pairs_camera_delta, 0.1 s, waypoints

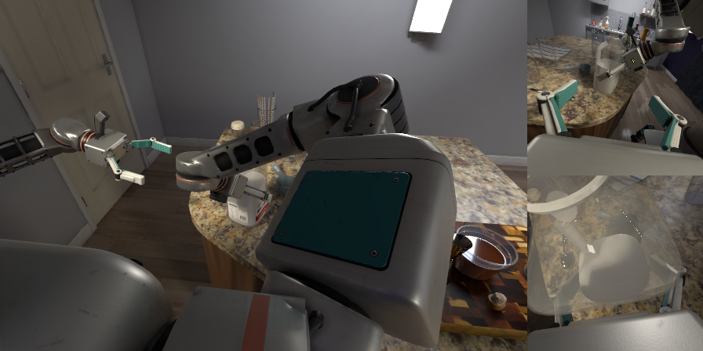R -48 45 786, 34 21 92, 88 28 -39, 133. L -292 -32 739, 95 31 2, -17 58 -80, 143. Camera 590, 0 -81 -59

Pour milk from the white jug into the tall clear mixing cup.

R: position x=-1 y=-1 z=+1 rotation rx=+0.3 ry=-0.5 rz=-0.7 | L: position x=-1 y=+0 z=-1
